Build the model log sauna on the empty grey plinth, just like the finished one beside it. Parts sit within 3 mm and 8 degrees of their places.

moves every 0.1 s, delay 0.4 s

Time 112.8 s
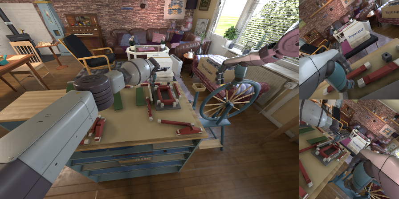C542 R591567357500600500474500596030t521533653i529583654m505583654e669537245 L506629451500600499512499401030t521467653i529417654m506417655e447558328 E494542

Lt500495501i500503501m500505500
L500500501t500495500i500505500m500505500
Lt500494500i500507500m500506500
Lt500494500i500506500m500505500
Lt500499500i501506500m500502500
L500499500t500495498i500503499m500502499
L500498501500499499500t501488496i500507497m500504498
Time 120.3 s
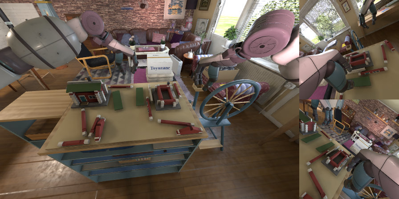C542 R561566354500600500474500596030t521533653i529583654m505583654e661542267 L466566387501600501411501455030t521468653i530417655m506417655e366540299 E494542

L492508499
L498505500
hold
L500500500500499500500
hold
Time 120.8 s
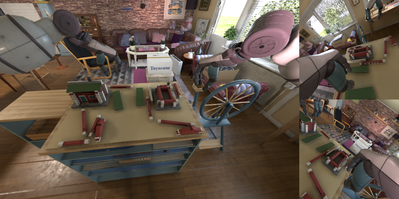C542 R561566355500600500474500596030t521533653i529583654m505583654e662542267 L446566383500600500418500443030t521468653i530417655m506417655e354540286 E494542

L500500500500500500500
B500501500
B500504500
B500508500
B500512500
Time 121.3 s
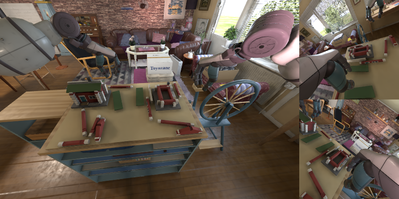C542 R561566355500600500474500596030t521533653i529583654m505583654e661542267 L445567383500600499419500442030t521468653i530417655m506417655e353540286 E494542

B500516500
B500520500
B500524500
B500527500
B500530500
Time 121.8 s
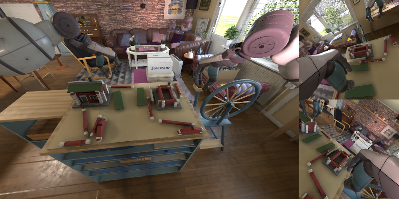C542 R561566355500600500474500596030t521533653i529583654m505583654e660542267 L445567383500600499418500442030t521468653i530417655m506417655e352540286 E494542

B500533500
B500536500
B500537501
B500539501
B500540500
